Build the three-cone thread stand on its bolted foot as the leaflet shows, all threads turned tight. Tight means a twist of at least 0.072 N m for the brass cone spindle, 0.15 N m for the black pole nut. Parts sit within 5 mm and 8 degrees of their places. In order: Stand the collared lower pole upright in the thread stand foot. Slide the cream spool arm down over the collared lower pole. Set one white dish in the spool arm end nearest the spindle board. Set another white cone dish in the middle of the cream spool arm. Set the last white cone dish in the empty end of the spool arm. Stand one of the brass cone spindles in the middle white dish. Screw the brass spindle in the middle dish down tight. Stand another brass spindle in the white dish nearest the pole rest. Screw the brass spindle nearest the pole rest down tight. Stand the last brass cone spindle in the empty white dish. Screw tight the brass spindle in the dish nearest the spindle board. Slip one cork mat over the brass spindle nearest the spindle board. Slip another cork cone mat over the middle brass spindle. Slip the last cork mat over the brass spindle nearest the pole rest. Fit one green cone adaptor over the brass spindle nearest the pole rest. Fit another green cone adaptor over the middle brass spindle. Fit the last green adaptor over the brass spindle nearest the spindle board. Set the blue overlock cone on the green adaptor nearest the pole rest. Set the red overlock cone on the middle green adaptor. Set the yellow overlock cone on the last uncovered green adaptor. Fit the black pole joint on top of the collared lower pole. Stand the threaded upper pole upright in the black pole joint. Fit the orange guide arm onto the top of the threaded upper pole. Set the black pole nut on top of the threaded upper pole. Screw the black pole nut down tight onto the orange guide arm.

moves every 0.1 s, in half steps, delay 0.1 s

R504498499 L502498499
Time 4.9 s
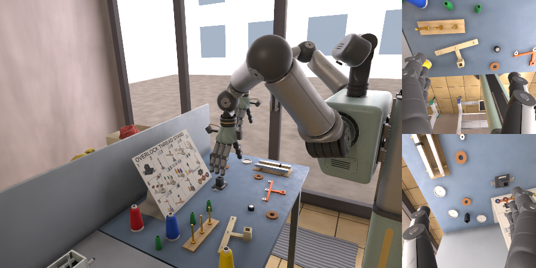C519 R548601570501600500437500423126t500425645i523574647m500574647r477574647e623516575 L520607470501600500564499577126t500576645i523426647m500426647r477426647e537510399

R504496499 L502496499
R502490499e496492499 L504488501e499490504
R502480501e496482499 L504478501e497478505
R504470501e496472501 L504470499e497470505
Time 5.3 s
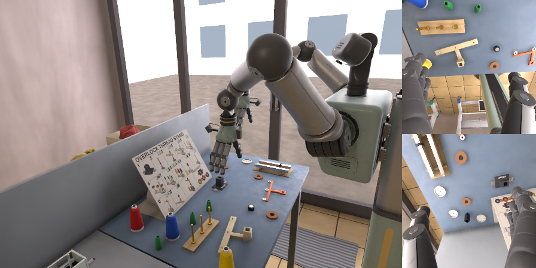C519 R548600569501600500437500423126t500425645i523574647m500574647r477574647e623515574 L520605470501600500563499577126t500576645i523426647m500426647r477426647e537509399

R504462501e496466501 L504462499e497462505
R502454499e498460499 L502454499e499456504
R502446499e497454495 L502446501e503454503
R504450499e497458495 L504448501e501456504
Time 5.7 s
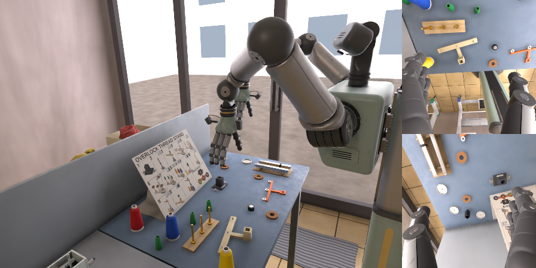C519 R548591570501600500437500423126t500425645i523574647m500574647r477574647e623507574 L520596470501600500563499577126t500576645i523426647m500426647r477426647e537501399

R504456499e498460499 L504454499e499458504
R504458499e496460501 L502458499e497458505
R502458501e496460501 L502460499e497458505
R502458501e496460499 L504458501e497458505
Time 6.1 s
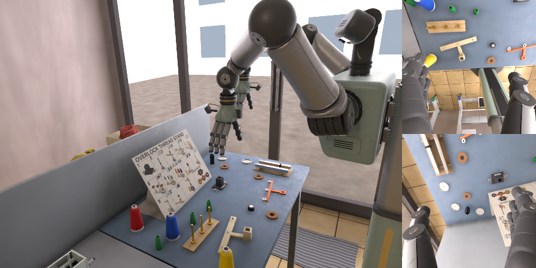C519 R548581569501600500437500423126t500425645i523574647m500574647r477574647e623498574 L520586470501600500564499577126t500576645i523426647m500426647r477426647e538492399

R504456499e498460499 L504456501e499458504
R504458499e498462499 L504456499e499458504
R504458501e496462499 L504456499e499458504
R504458501e496462499 L502458499e497460505
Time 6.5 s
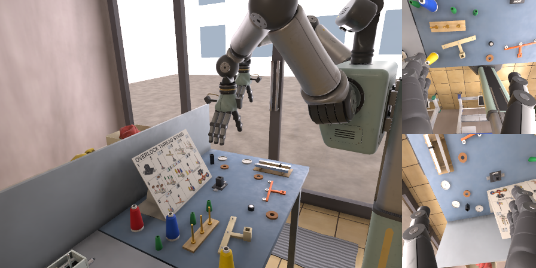C519 R548572569501600500437500423126t500425645i523574647m500574647r477574647e623488574 L520577470501600500564499577126t500576645i523426647m500426647r477426647e538482399

R502460499e496462499 L502462501e495460505
R502460499e496462499 L504460501e497460505
R504460499e496462501 L504458499e497458505
R504456501e498460499 L504456499e499458504
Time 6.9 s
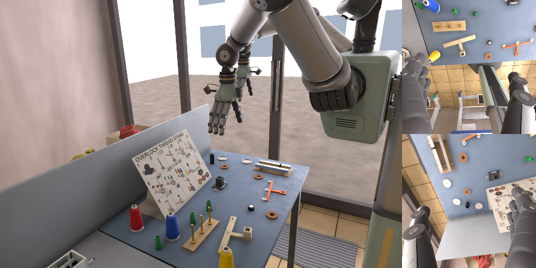C519 R548563570501600500437500423126t500425645i523574647m500574647r477574647e623480574 L520568470501600500564499577126t500576645i523426647m500426647r477426647e538474399

R504458501e498462499 L504458499e497460505
R504460499e496462499 L502460501e497460505
R504460499e496462499 L502458501e497460505
R502456501e496460499 L502456499e499458504
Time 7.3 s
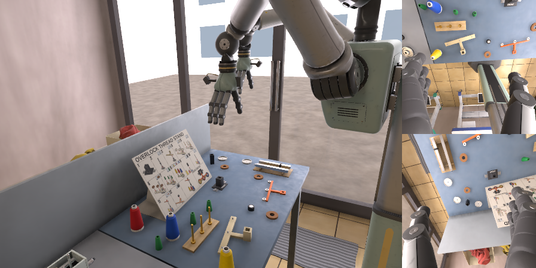C519 R548554569501600500437500423126t500425645i523574647m500574647r477574647e623471574 L520560470501600500564499577126t500576645i523426647m500426647r477426647e538465399

R504458501e496462501 L504458499e497458505
R504458499e496460501 L504458499e497458505
R504460499e496460499 L504458501e497458505
R504462499e496462501 L504462501e496460507
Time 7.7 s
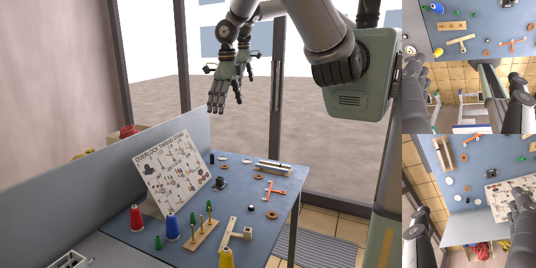C519 R548545570501600500437500423126t500425645i523574647m500574647r477574647e623462574 L520551470501600500564499577126t500576645i523426647m500426647r477426647e538456399

R504470501e495468503 L504470501e492464508
R504482501e495480503 L504482499e493476506
R502492501e496492499 L502490499
hold
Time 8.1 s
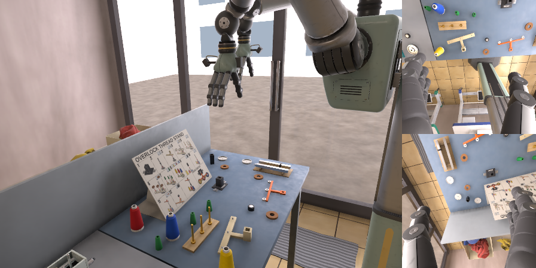C519 R548540570501600500437500423126t500425645i523574647m500574647r477574647e623455575 L520546470501600500564499577126t500576645i523426647m500426647r477426647e537448399

R504496499
L504496501
hold
hold
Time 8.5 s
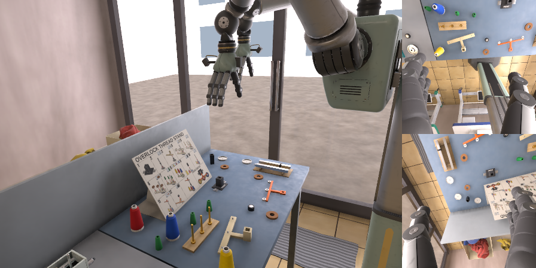C519 R548540569501600500437500423126t500425645i523574647m500574647r477574647e623454575 L520545470501600500564499577126t500576645i523426647m500426647r477426647e537448399

L504498499
L499498496501498502500
L493498489502494501500
L489500482502488501500
L483502476503486503500e505506480
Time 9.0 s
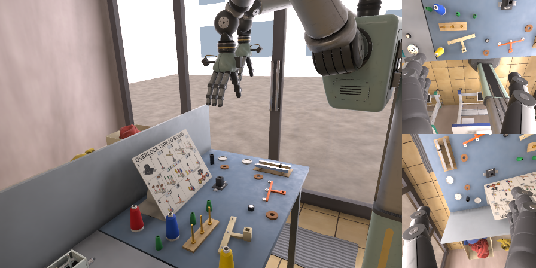C519 R548540570501600500437500423126t500425645i523574647m500574647r477574647e623454575 L519545469501600501562499578126t500576645i523426647m500426647r477426647e537449398

L480502470505482503500e508508475
L477504467505478503500e508514467
L475508461507476502500e509518463
L474512457507474504500e510522458
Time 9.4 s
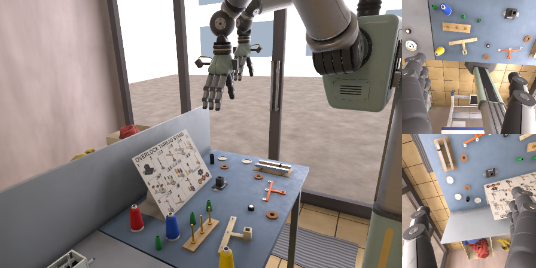C519 R548540569501600500437500423126t500425645i523574647m500574647r477574647e623454575 L514547463499600504551497586126t500576645i523426647m500426647r477426647e539452391

L476516455507472502500e507528457
L479524452506472500500e504536453
L483530451508470500500e507540450
L487536452508470500500
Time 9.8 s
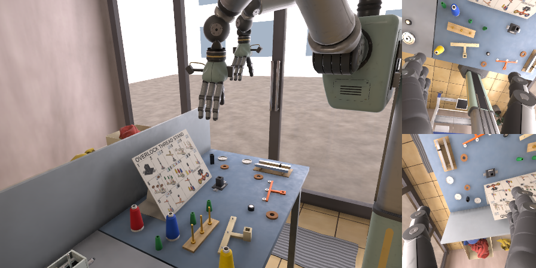C519 R548540569501600500437500423126t500425645i523574647m500574647r477574647e623454574 L508551453497600509532492594126t500576645i523426647m500426647r477426647e541459380

L493542456508470498500
L498550463509472495500
L506558469509472494500e498564461
L513562478506474492500e491570467
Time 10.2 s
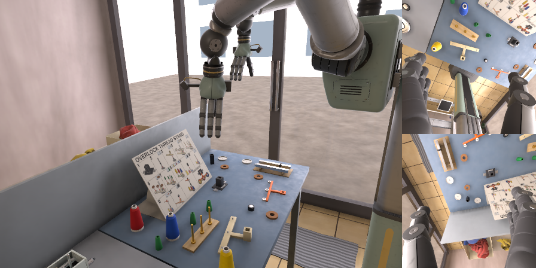C519 R548540569501600500437500423126t500425645i523574647m500574647r477574647e623454575 L506561444496599516510485598126t500576645i523426647m500426647r477426647e543470369

L519566487506478490500e485576475
L524570496506482490500e483578482
L531572506503484489500e477580490
L535572515503486489500e475578498
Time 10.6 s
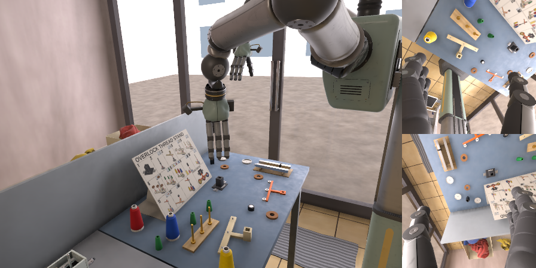C519 R548540569501600500437500423126t500425645i523574647m500574647r477574647e623454575 L509575442501598521492479598126t500576645i523426647m500426647r477426647e541486363

L539568523501490489500e470582506
L543564528500494492500e468578513
L544560534498498492500e463568524
L544556534496502493500e462556529
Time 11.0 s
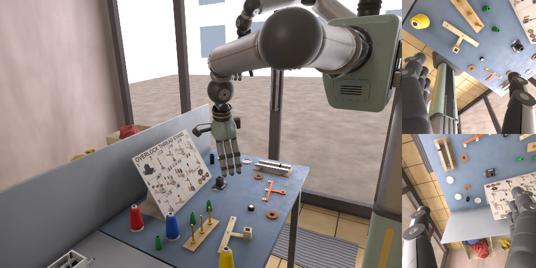C519 R548540569501600500437500423126t500425645i523574647m500574647r477574647e623454575 L517591446507597522483479596126t500576645i523426647m500426647r477426647e536502363

L544552532495504495500e462554535
L542544532495506497500e462550537
L539538529494506500500e461544541
L533534524492508502500e462528543
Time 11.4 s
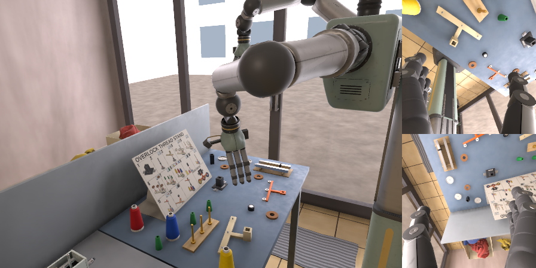C519 R548540570501600500437500423126t500425645i523574647m500574647r477574647e623454575 L526602454512598519485483597126t500576645i523426647m500426647r477426647e528514370

L528530521490510503500e460518546
L525524516491510505500e465512547
L522522511491510506500e469510548
L516518506491510506500e473506540
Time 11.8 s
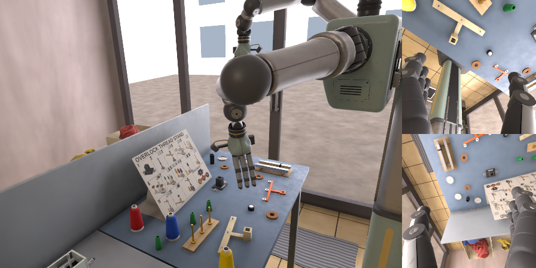C519 R548540569501600500437500423126t500425645i523574647m500574647r477574647e623454575 L531609458511599512492489599126t500576645i523426647m500426647r477426647e520518379

L511514503491510506500e475502540
L508510500491508506500e477496539
L506508498492506508500e480498534
L504506499494506508500e483494529
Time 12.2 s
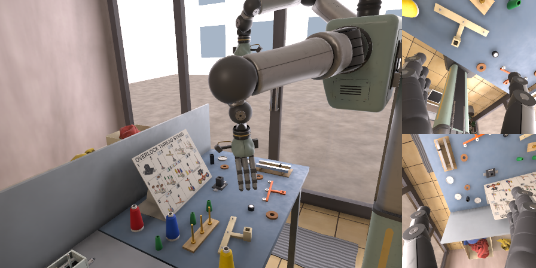C519 R548540569501600500437500423126t500425645i523574647m500574647r477574647e623454575 L533613458506600505499495600126t500576645i523426647m500426647r477426647e515518387

L501504498495506505500
L499502498495504505500
L501502498497502503500
L502500499499502502500
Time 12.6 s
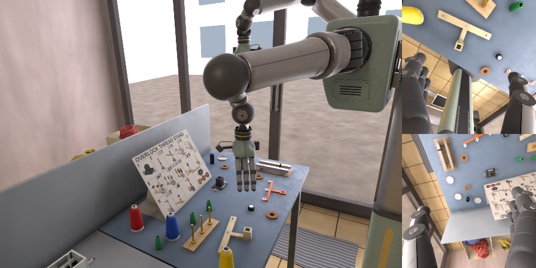C519 R548540570501600500437500423126t500425645i523574647m500574647r477574647e623454574 L533614458501600500503500600126t500576645i523426647m500426647r477426647e512518392

hold
hold
hold
L504498501
L506496500e496490509
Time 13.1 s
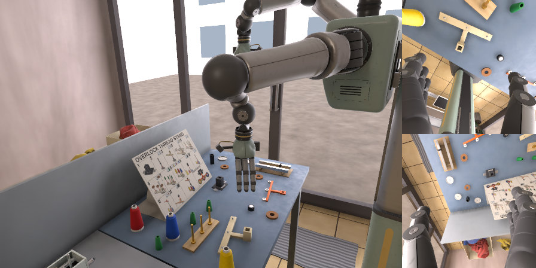C519 R548540569501600500437500423126t500425645i523574647m500574647r477574647e623454574 L532614458501600500504500600126t500576645i523426647m500426647r477426647e512518393

Le498494507
hold
hold
hold
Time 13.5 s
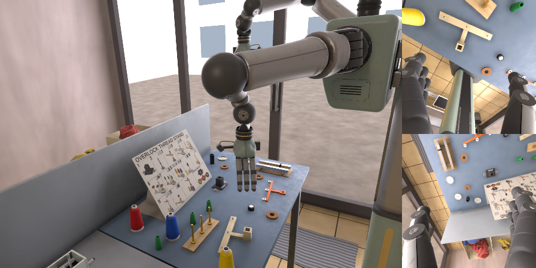C519 R548540570501600500437500423126t500425645i523574647m500574647r477574647e623454575 L533614458501600500504500600126t500576645i523426647m500426647r477426647e512517393

B502500501
B508500503
B518501507
B529502511
B538502515
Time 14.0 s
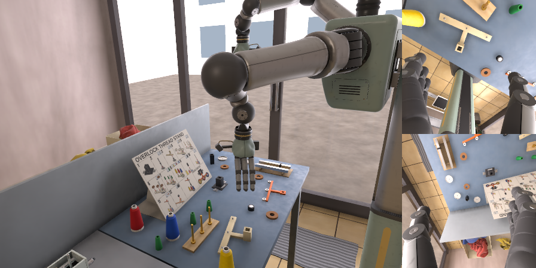C519 R545539570500600500437500422126t500425645i523574647m500574647r477574647e619454576 L531614458500600500503500600126t500576645i523426647m500426647r477426647e510517394

B544502517
B548502518
B549503519
B549503520
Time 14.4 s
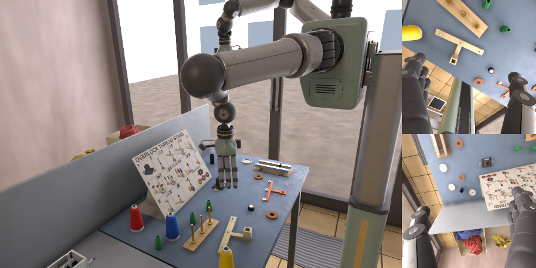C519 R523540577501600500441500419126t500425645i523574647m500574647r477574647e598455586 L515614465501600500498501600126t500576645i523426647m500426647r477426647e498517399

B546502518
B542502517
B536502514
B528502511
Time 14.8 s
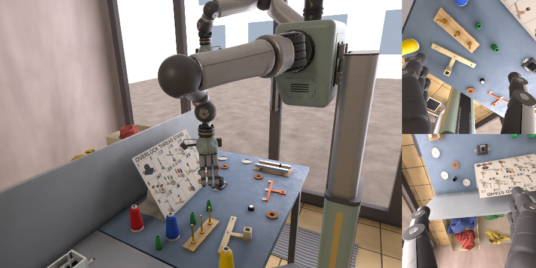C519 R501540582501600500446500416126t500425645i523574647m500574647r477574647e576454595 L499614469501600500493500600126t500576645i523426647m500426647r477426647e486517402

B518501507
B507500503
hold
hold
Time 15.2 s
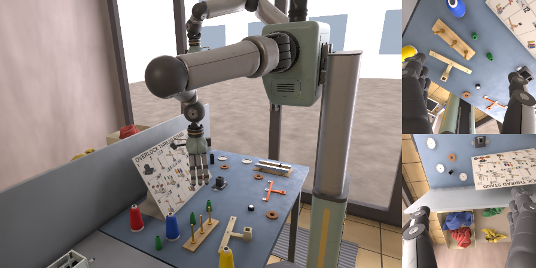C519 R491540584501600500448500415126t500425645i523574647m500574647r477574647e566454599 L491614471501600500490501600126t500576645i523426647m500426647r477426647e481517403

hold
hold
hold
hold
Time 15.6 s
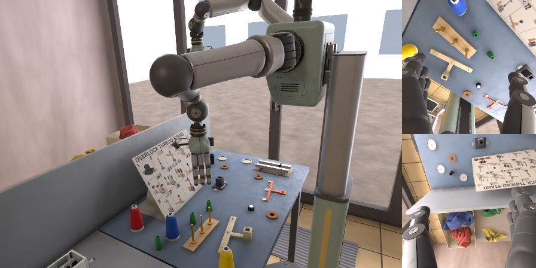C519 R493539583500600500448500415126t500425645i523574647m500574647r477574647e566454599 L493614470500600500490500600126t500576645i523426647m500426647r477426647e481517404

hold
hold
hold
E499500
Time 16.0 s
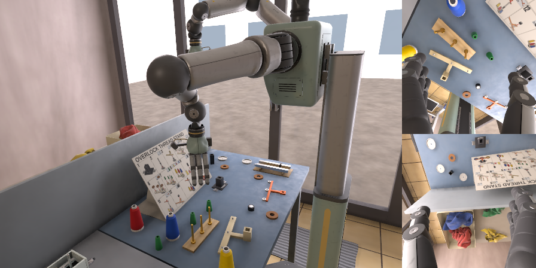C519 R492540583501600500448500415126t500425645i523574647m500574647r477574647e566454599 L492614471501600500490500600126t500576645i523426647m500426647r477426647e481517404

E484499
E456497
E427495
E413495
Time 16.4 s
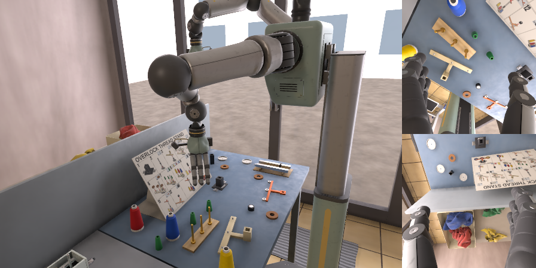C519 R492540583501600500448500415126t500425645i523574647m500574647r477574647e566454599 L493614471501600500490500600126t500576645i523426647m500426647r477426647e481517404

E421495
E448497
hold
hold
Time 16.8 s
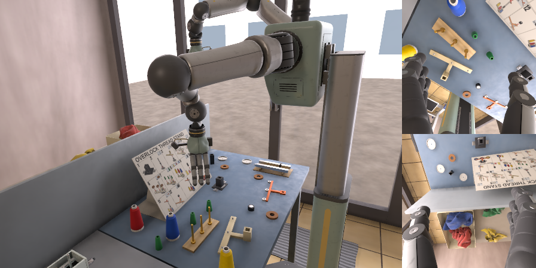C519 R492540583501600500448500415126t500425645i523574647m500574647r477574647e566454599 L493614471501600500490500600126t500576645i523426647m500426647r477426647e481517404

hold
hold
hold
hold
R517514501500488500500t500501500i500499500m500499500r500499500 L504496502500490500500
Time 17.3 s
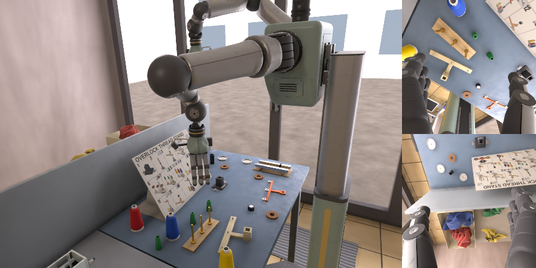C519 R492540583501600500448500415126t500425645i523574647m500574647r477574647e566454599 L492614471501600500490500600126t500576645i523426647m500426647r477426647e481517404

R530530503498476501500t500505500i500495500m500495500r500495500 L504496502500480500500
R538540505497470499500t500508500i500492500m500492500r500492500 L504496502500472500500
R542544507497466499500t500510500i500490500m500490500r500490500 L504496502500468500500
R544548506497464499500t500510500i500490500m500490500r500490500 L502498503500468500500
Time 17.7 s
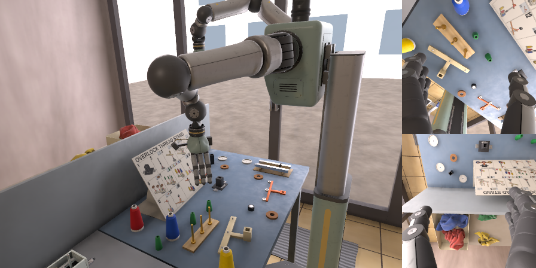C519 R497545584501600499461499408121t500429645i523569647m500569647r477569647e569456603 L493614471501600500477500597126t500576645i523426647m500426647r477426647e480517404

R544548503497462499500t500508500i500489500m500489500r500489500 L501498502498466501500
R543548502497462499500t500507499i500489499m500489499r500489499 L503498501498466501500
R543548504497464499500t500506499i500489499m500489499r500489499e515512521 L503498501501466502500
R543546504497464499500t500506500i500490500m500490500r500490500 L504498502501466502500
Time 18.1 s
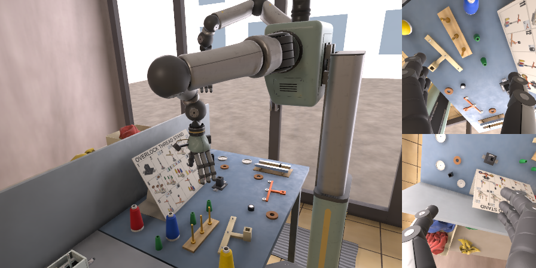C519 R506556584502600497488498401098t500439646i523555647m500555647r477555647e573459610 L492614471501600499453501588126t500576645i523426647m500426647r477426647e480518404

R544546503497464499500t500507499i500489500m500489500r500489500 L504498502500468500500
R544548503497464499500t500508499i500489500m500489500r500489500 L504498502500468500500
R544548506497462499500t500510500i500488500m500488500r500488500e511534533 L502498503500466500500
R543546504497462499500t500510500i500488500m500488500r500488500e512536535 L501498502500468500500
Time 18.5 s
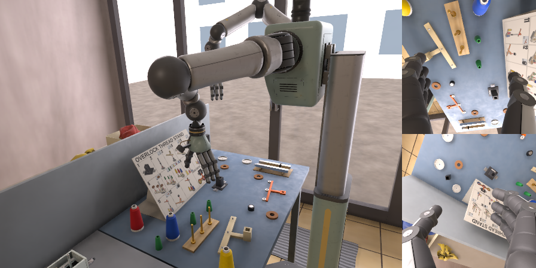C519 R515567585504600496516496401078t500447645i523543646m500543646r477543646e576462614 L493613472501600500433500574126t500576645i523426647m500426647r477426647e480518404

R543548504497464499500t500510500i500488500m500488500r500488500e510540531 L501498502500470500500
R544548503497464499500t500510500i500488500m500488500r500488500e510542531 L504498502500474500500
R544546503497464499500t500510500i500495500m500495500r500495500e510538527 L503498501500480500500
R543546504498464501500t500511500i500495500m500495500r500495500e511544529 L503498501
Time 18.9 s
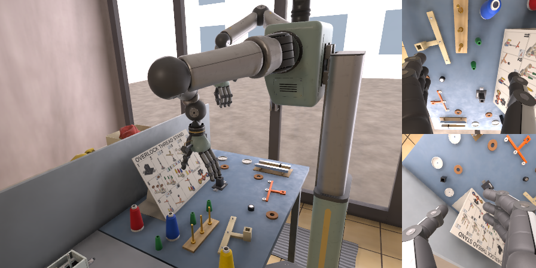C519 R523577586505600495543493410054t500457645i523529647m500529647r477529647e579471622 L493613472501600500418501557126t500576645i523426647m500426647r477426647e480518404

R542548503498464501500t500512500e512546528
R544548503496462500500t500512500e513536520
R543548504496462500500t500506499i500496499m500496499r500496499e513538520
R542546503497464499500t500501500i500499500m500499500r500499500e512546523
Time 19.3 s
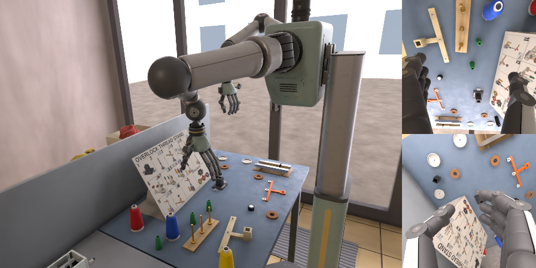C519 R532588587506600494566491426037t500469645i523524646m500524646r477524646e582479627 L493613472501600500415501553126t500576645i523426647m500426647r477426647e480518404

R543548502497464499500t500502500i500501500m500501500r500501500e513546520
R544548503497464502500t500506499i500499500m500498500r500498500e520550521
R543546504497464502500t500513497i500494499m500494499r500494499e521548520
R543548504496462500500t500501500i500501500m500501500r500501500e520546518
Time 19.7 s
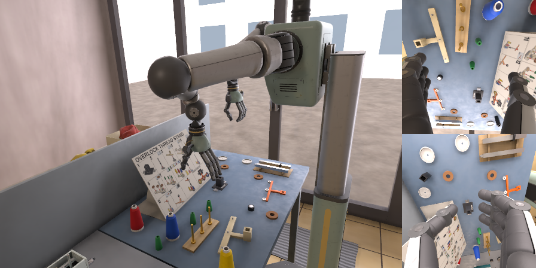C519 R541599587508599493584490447032t500473645i523523646m500523646r477523646e586490632 L493613472501600500415501553126t500576645i523426647m500426647r477426647e480518404

R542548503496462500500e522550517
R542548503497464502500e523544514
R542548503497464502500e523548511
R542548503496462500500e526550512
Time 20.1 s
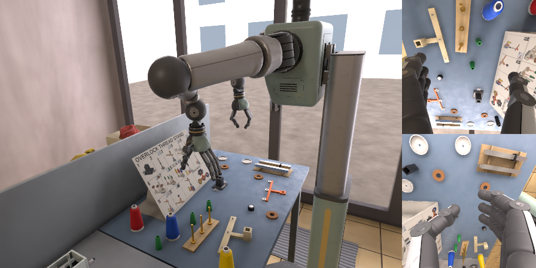C519 R550609588509599492596489473030t500476644i523523646m500523646r477523646e591500636 L493613472501600500415501553126t500576645i523426647m500426647r477426647e480518404

R543548504496462500500e524544509
R543546504497464502500e530544507 Le498500501
R543548502497464502500e530542507
R543548502494464501500e528538504
